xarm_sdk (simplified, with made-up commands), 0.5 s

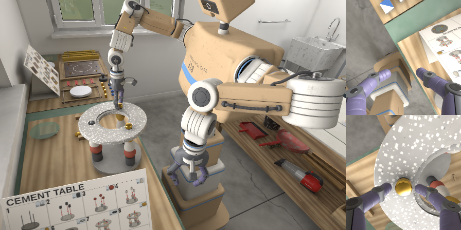R 417 -156 1068, 1 -1 -100, 47 88 0, 38, tips 0 -28 146, 0 27 147. L 332 380 1102, 0 -1 -100, 90 -43 1, 42, tips 0 29 146, 0 -29 146. Base. Camera 572 700 1634, -38 -72 -59, -91 41 8
right.set_servo_cartesian([417.5, -156.4, 1068.0, -179.9, 0.5, 152.1])
right.set_gripper_position(259)
right.move_thumb(0.0, -27.7, 145.8)
right.move_index(0.0, 27.2, 146.6)
left.set_servo_cartesian([331.9, 379.9, 1101.9, 179.7, 0.2, 64.3])
left.set_gripper_position(281)
left.move_thumb(0.0, 29.5, 145.7)
left.move_index(0.0, -28.8, 146.2)
base.move(0.0, 0.0, 0.0)

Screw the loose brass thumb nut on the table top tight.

right.set_servo_cartesian([417.2, -156.9, 1068.5, -179.7, -0.1, 213.0])
right.set_gripper_position(261)
right.move_thumb(0.0, -27.5, 145.8)
right.move_index(0.0, 26.8, 146.6)
left.set_servo_cartesian([331.9, 379.9, 1102.0, 179.7, 0.2, 64.3])
left.set_gripper_position(285)
left.move_thumb(0.0, 29.7, 145.6)
left.move_index(0.0, -28.9, 146.1)
